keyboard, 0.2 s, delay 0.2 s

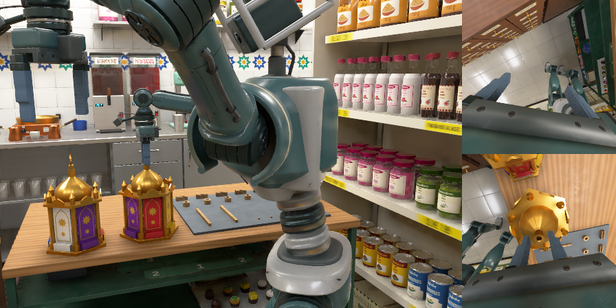R -287 281 1365, 0 100 0, -33 0 94, 36. L -276 54 659, 0 100 0, 31 0 95, 110. Base. Camera 538, 0 19 98, 100 1 0

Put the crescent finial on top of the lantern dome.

R> d30 r2 w16
